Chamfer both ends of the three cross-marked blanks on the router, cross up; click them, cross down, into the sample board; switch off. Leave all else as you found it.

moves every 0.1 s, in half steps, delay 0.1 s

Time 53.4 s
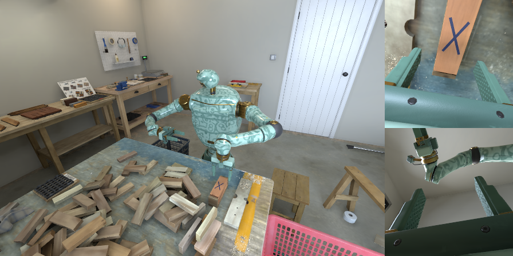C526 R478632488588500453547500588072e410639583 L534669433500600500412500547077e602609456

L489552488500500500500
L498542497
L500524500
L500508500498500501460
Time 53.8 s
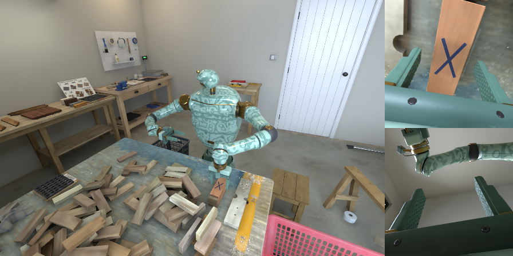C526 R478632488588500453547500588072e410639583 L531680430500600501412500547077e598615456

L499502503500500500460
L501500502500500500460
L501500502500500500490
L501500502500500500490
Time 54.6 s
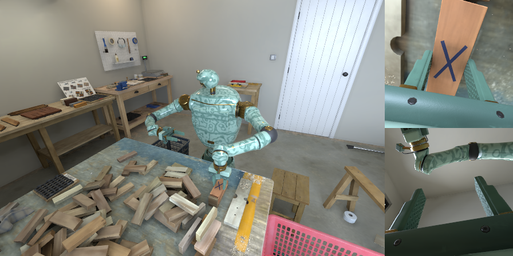C526 R478632488588500453547500588072e410639583 L531681430500600500412500547046e598616456

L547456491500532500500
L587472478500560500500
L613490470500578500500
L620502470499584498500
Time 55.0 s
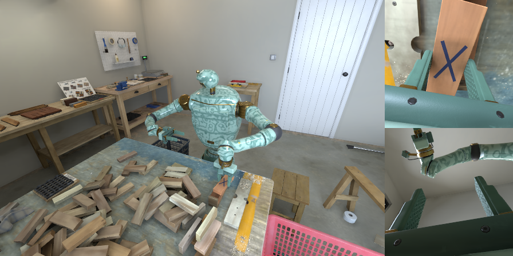C526 R478632488588500453547500588072e410639583 L540673427500600500425500566046e606613457

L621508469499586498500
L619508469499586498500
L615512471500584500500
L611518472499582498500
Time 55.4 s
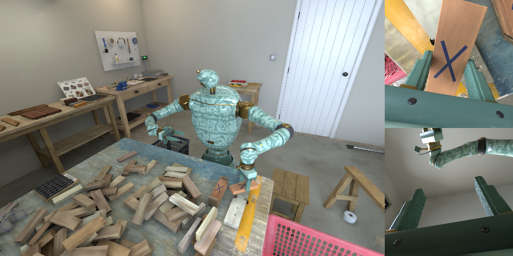C526 R478632488588500453547500588072e410639583 L565675421500600500478500598046e624616464

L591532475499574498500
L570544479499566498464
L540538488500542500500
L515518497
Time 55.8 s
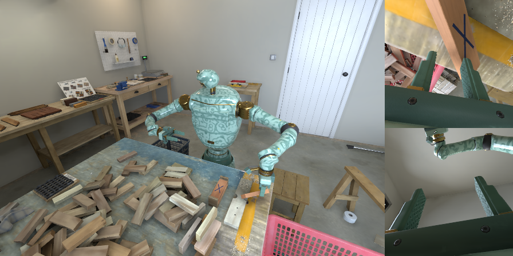C526 R478632488588500453547500588072e410639583 L585681416500600500532500595036e634619470

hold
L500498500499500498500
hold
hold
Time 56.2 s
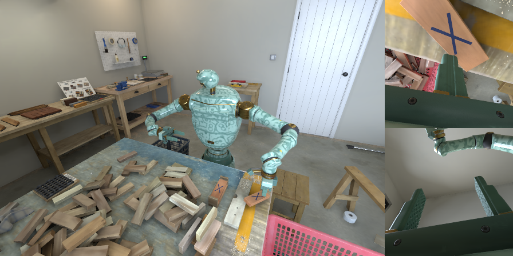C526 R478632488588500453547500588072e410639583 L587684416500600500539500592000e634620470

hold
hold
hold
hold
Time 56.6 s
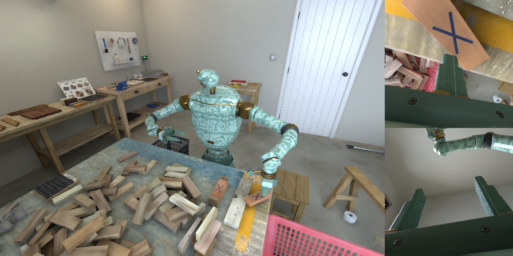C526 R478632488588500453547500588072e410639583 L587684416500600500539500592000e634620470

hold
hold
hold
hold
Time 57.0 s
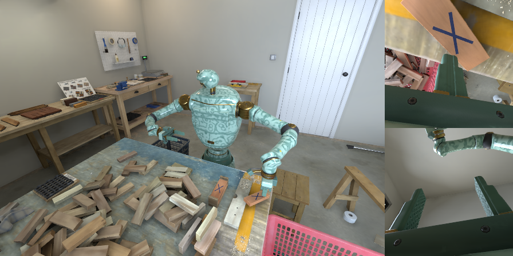C526 R478632488588500453547500588072e410639583 L587684416500600500539500592000e634620470

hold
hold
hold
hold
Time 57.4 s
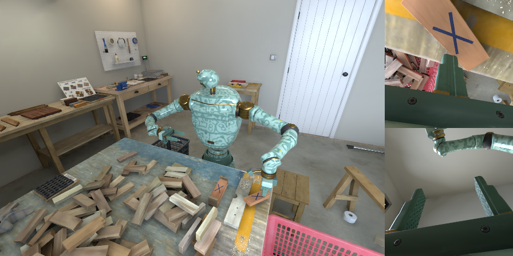C526 R478632488588500453547500588072e410639583 L587684416500600500539500592000e634620470

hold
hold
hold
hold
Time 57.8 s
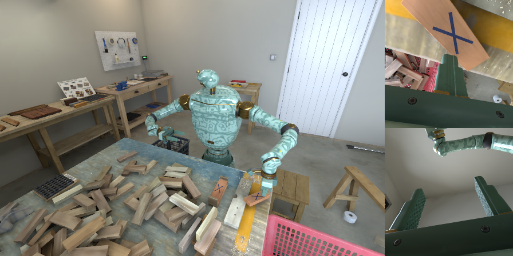C526 R478632488588500453547500588072e410639583 L587684416500600500539500592000e634620470

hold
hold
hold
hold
